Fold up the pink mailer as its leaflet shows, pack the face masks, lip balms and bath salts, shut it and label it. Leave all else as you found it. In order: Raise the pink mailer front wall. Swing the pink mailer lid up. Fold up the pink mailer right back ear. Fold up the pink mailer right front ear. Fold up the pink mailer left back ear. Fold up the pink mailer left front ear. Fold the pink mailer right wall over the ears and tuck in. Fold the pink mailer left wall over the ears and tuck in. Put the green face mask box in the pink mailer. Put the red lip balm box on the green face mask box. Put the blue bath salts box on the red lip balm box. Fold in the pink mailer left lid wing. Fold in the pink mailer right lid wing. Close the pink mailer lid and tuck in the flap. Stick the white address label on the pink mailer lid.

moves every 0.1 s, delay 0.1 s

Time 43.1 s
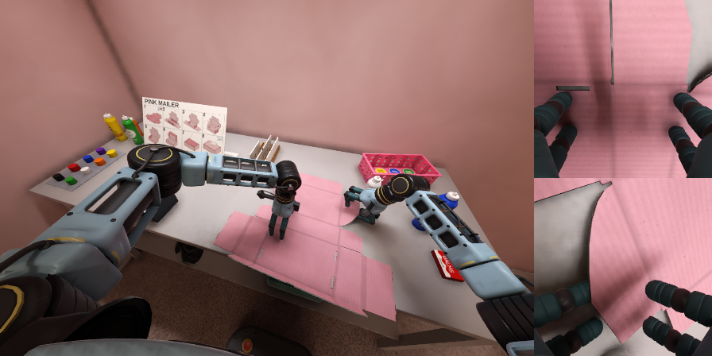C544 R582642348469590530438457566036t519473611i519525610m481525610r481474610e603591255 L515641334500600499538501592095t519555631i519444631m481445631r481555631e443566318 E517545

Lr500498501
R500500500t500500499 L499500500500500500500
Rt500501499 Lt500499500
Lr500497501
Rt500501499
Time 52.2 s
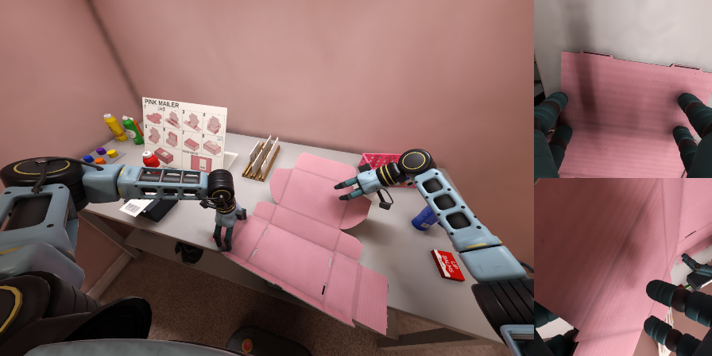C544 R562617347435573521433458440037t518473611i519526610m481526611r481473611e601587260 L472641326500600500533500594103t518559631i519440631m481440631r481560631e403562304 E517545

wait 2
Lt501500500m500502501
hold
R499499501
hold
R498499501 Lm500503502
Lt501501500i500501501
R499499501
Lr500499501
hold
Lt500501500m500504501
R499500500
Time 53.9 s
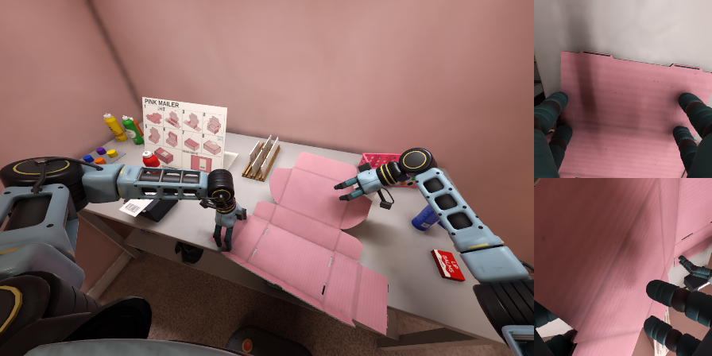C544 R561614345435574520435460436037t518473611i519526610m481526611r481473611e601587260 L472641326500600500533500594103t519560631i519440631m481440631r481560631e403562304 E517545

R480468446508475490500
R478473441508473489500e519494482
R478480438507472489500e518494481 Lr500498501
R484489436506473489500
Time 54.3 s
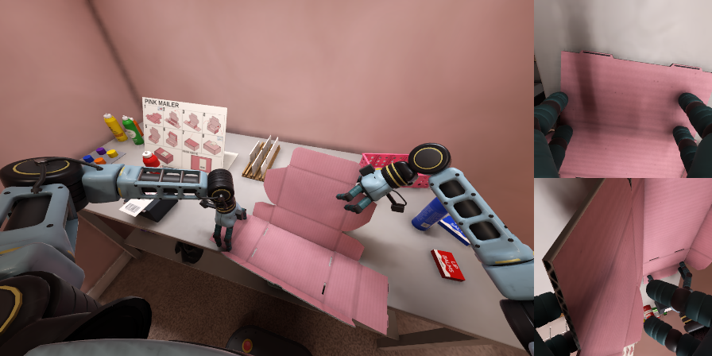C544 R555605329440579511449473418037t518473611i519526610m481526611r481473611e607586254 L472641326500600500533500594103t519560631i519441631m481440631r481560631e403562304 E517545

R491496434505474490500
R498503433503475491500 Lt500500501
R502509433501476492500 Lm500505502
R500515434498476492500r500501499
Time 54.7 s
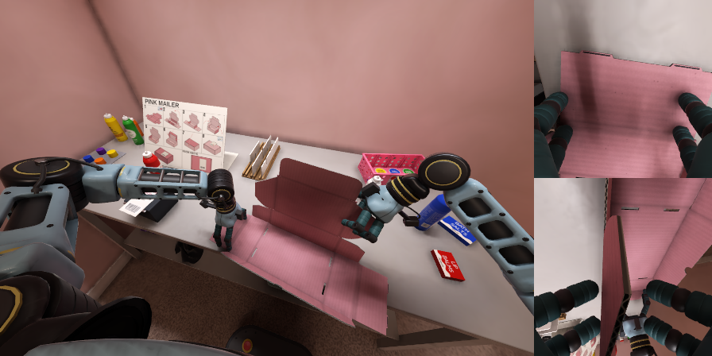C544 R553604308447585501470483406037t518473611i519526610m481526611r481473611e613585246 L472641326500600500533500594103t519560631i519441631m481440631r481560631e403562304 E517545

R495521436494476492500 Li500501501m500505501
R490528440488476493500 Li500503501m500504501r500497501
R488536445482477494500e497508498 Lt500496501i500508502m500508502r500492502
R488544453476478494500e493507508 Lt500492502i500514503m500513503r500487503
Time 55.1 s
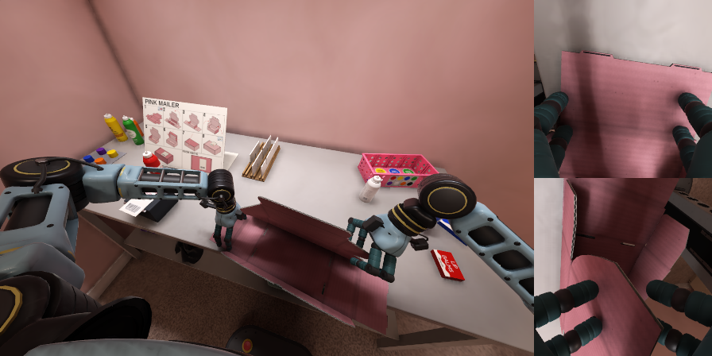C544 R552611289456588484492479403037t518473611i519526610m481526611r481474610e616586238 L472641326500600500533500594103t519560632i519441631m481440631r481560631e403562304 E517545

R490547462474481495500e491505515 Lt500491502i500515503m500515503r500485503
R493536475480486496500
R499520489489494498500 Li500512502m500514503r500487502
R505497503501503500500m500491493r500497503e507490497 Lt500493501m500513503r500488502
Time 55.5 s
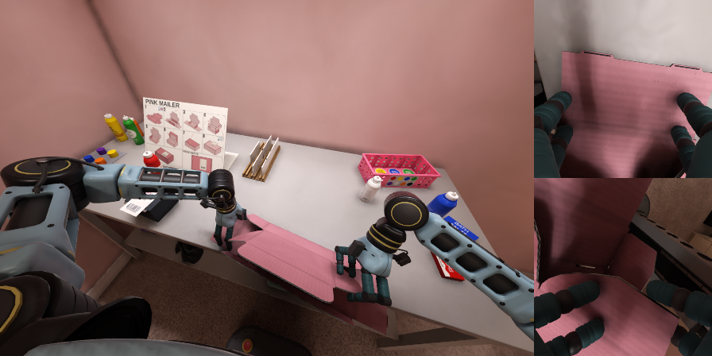C544 R549622278466585460508460409035t518475609i519526611m481536618r481477607e615587241 L472641327500600500533500594099t518559632i519444632m481440631r481558632e404562304 E517545

R509478515511510503500m500486489r500496505e514482489 Lt500494501i500509502m500512503r500490502
R512464529517515505500t500498503m500485487r500495506e516478487 Lt500495501i500509501m500511502r500491501
R513459542519517506500t500498502m500489489e513480490 Lt500496501i500506501m500509502r500493501
R514462552516517505500t500499500m500494492 Lt500497501i500503501m500507502r500495501
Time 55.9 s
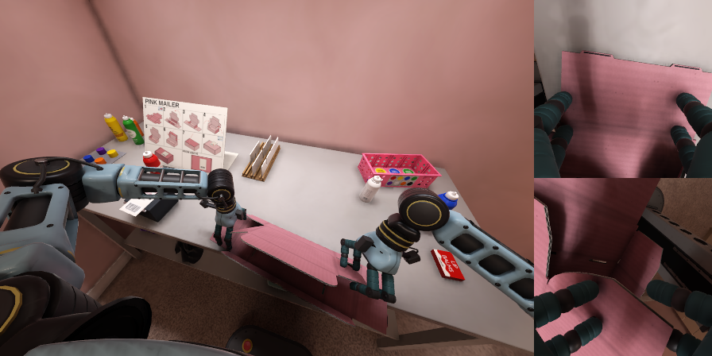C544 R551615282461588474500472404037t518473611i519526611m481525609r481473611e618583239 L472641327500600500533499594098t518558632i519444632m481440631r481558631e403562304 E517545

R515468557511516503500t500500499m500501501r500499501 Lt500498500i500502500m500505501r500497501
R518475560507515501500t500501499m500504505 Lt500499500i500501500m500504501r500498501
R520480562504514500500m500505506
R522484563502512499500r500501499 Li500500501m500503501r500499500
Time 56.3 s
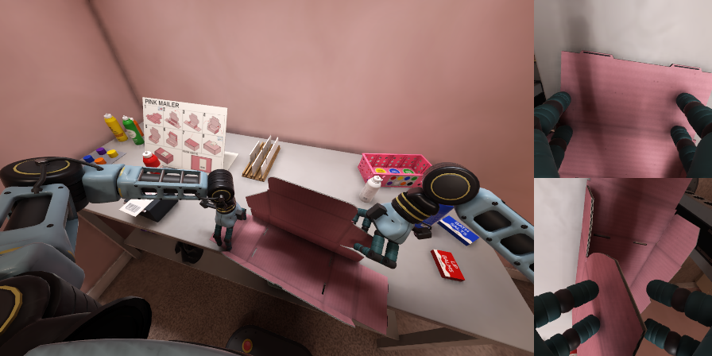C544 R556606299455589491485483403037t518473611i519526611m481524608r481471613e619579241 L472641326500600501533499594099t518558631i519443631m481440631r481558631e403562304 E517545

R524484562502510498500r500502498 Lt501500500
R525480560502507497500 Lm500502501r500500501
R528475552502505496500 Lt500501500
R537472534502503495500 Li500499500
